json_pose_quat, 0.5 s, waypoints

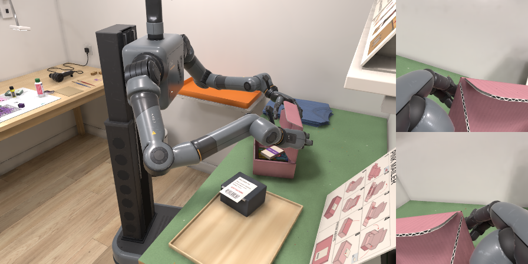R 608 -94 172, 3 80 -60, 100 -4 0, 82, tips 17 -3 123, 28 96 125, 6 96 124, -13 40 66. L 599 100 171, 11 -79 -60, -99 -13 -1, 83, tips 17 3 123, 28 -96 125, 6 -97 124, -13 -40 67. Base. Camera 461 -1123 741, -18 86 -49, 98 21 1
{"right": {"position": [0.608, -0.094, 0.172], "rotation": [0.311, -0.644, -0.619, -0.324], "gripper": 0.082, "thumb": [0.017, -0.003, 0.123], "index": [0.028, 0.096, 0.125], "middle": [0.006, 0.096, 0.124], "ring": [-0.013, 0.040, 0.066]}, "left": {"position": [0.599, 0.100, 0.171], "rotation": [0.290, 0.673, -0.590, 0.337], "gripper": 0.083, "thumb": [0.017, 0.003, 0.123], "index": [0.028, -0.096, 0.125], "middle": [0.006, -0.097, 0.124], "ring": [-0.013, -0.040, 0.067]}, "base": [0.000, 0.000, 0.000]}

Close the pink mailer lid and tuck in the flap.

{"right": {"position": [0.602, -0.149, 0.200], "rotation": [0.275, -0.664, -0.639, -0.276], "thumb": [0.017, -0.002, 0.124]}, "left": {"position": [0.612, 0.162, 0.151], "rotation": [0.312, 0.632, -0.637, 0.312], "gripper": 0.084, "index": [0.028, -0.096, 0.124]}}
